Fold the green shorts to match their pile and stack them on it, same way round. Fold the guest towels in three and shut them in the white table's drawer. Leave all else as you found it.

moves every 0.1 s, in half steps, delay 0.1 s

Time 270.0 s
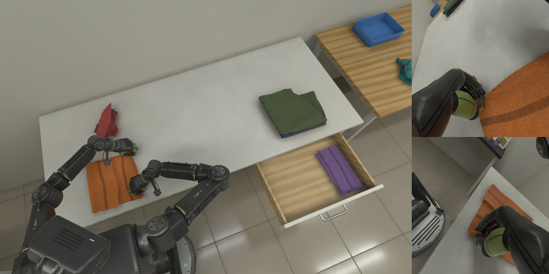C565 R416815322497600499407497463000t516546618i520560623m505560622r488562622l472564610e512758320 L394816371494600498407494463001t517453618i520437624m504437623r488435622l472433609e335758302

R495504497t503520489i500482494m500493498r500497500l500497500 L491504494t503479488i500521493m501509497r500504500l500504500
R495504497t503520490r500497500l500497500 L489506494t503480489r500503500l500504500
Rt503523488i499481493m500493498r500497500l500497500 L491506494t503477487i499522492m500510497r500503500
R497504496 L491506494i499522491l500502500
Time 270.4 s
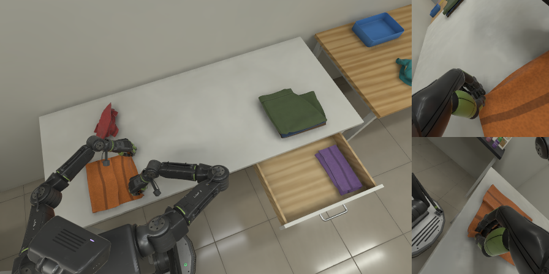C565 R415815322496600499407496463000t517546619i521559624m504557623r488558622l472560610e511758320 L394815371494600498407494463000t518452619i521438625m505439624r488441622l472439609e334758302

R497504494t503525485i499479491m501492497r500498500l500498500 L489506496t503476486i499523491m500510497r500502500l500502500
R495504495t503527485i499478491m501491497r500498500l500497500 L489506496t503475485i500524491m501510496r500502500l500502500
Rr500498500 L489506496
R495504495t503527484 L489506494t503475485i499525490m501510496r500502500l500502500
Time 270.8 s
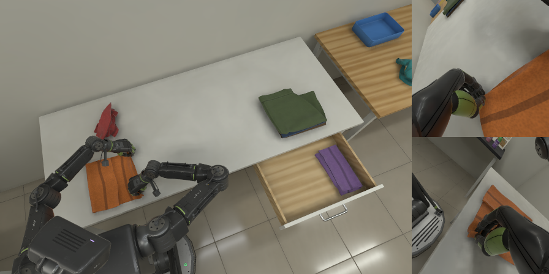C565 R415815321496600499407496463000t518546620i522558625m505556623r488555622l472557610e511758320 L393815370494600498407494464000t518452619i521438625m504441625r488443622l472442609e333758301

Rt502529483i494478490m500491496r500497500l500498500 Lt502475485r500502500
Li492521491m500511495r500502500l500502500
Rm500491496 L495504497t502475485
Ri494477490l500499500 Lt502475484i493522490m500512495r500501500
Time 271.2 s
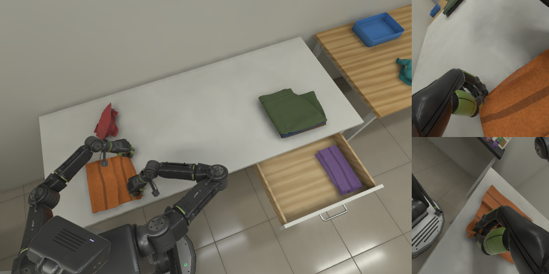C565 R414815321496600499407496463000t519546621i525557625m504554624r488553622l472554610e510759321 L392815370494600498407494463000t518450619i527441625m505441625r488446622l472444609e332758301

R499504496 Lt503474484i493523490r500501500l501501500
Rt502530482m501491496r500498499 Li497525489
Ri496476489m501491496l500499500 Lt506476485m501511494r500501500l500501500
Rt502531481 Li501527489m501511495r500502500l500502500
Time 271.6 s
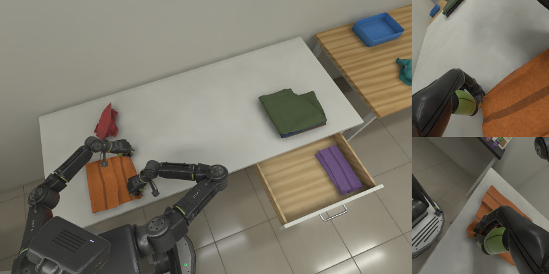C565 R414815321496600499407496463000t518546621i524557626m504553624r487552622l472553610e510759321 L392815369494600497407494464000t515446618i519439626m503444625r488447622l473445609e332758301

R501504496t503531481r500498500l500499500 Li500527488
Ri498474488m501491496
Ri499474488 Lt505477485i499528488l500501500
Rl500499500 Lr500501500
